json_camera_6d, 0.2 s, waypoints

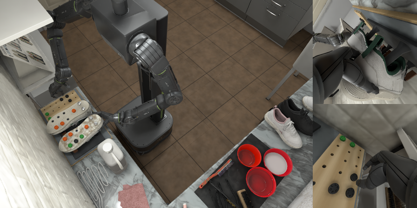R -622 -53 1406, 0 49 87, -92 35 -20, 18, tips 12 18 105, 13 61 105, 5 36 62, -8 34 55, -18 32 50. L -350 113 1248, -76 53 -38, 65 66 -38, 68, tips 13 7 104, 18 -70 106, 4 -75 106, -10 -77 103, -22 -75 91. Base. Camera 1271, 0 -49 -87
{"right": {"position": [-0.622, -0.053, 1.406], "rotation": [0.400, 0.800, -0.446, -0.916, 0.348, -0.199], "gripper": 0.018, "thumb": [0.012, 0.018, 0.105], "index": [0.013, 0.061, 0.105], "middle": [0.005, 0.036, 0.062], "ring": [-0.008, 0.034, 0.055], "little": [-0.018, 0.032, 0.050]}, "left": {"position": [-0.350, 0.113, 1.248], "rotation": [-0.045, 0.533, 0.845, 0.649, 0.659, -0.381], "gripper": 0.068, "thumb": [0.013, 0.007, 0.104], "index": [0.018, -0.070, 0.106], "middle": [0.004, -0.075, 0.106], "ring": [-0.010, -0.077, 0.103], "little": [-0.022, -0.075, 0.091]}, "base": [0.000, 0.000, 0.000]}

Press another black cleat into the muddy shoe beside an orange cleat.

{"right": {"position": [-0.622, -0.050, 1.410], "rotation": [0.404, 0.799, -0.447, -0.915, 0.350, -0.201], "gripper": 0.018, "thumb": [0.012, 0.017, 0.105], "index": [0.012, 0.060, 0.106], "middle": [0.005, 0.036, 0.062], "ring": [-0.008, 0.034, 0.055], "little": [-0.018, 0.033, 0.049]}, "left": {"position": [-0.350, 0.113, 1.248], "rotation": [-0.044, 0.532, 0.845, 0.648, 0.659, -0.381], "gripper": 0.053, "thumb": [0.010, -0.025, 0.106], "index": [0.018, -0.053, 0.103], "middle": [0.004, -0.062, 0.104], "ring": [-0.011, -0.072, 0.103], "little": [-0.023, -0.070, 0.092]}, "base": [0.000, -0.001, -0.001]}
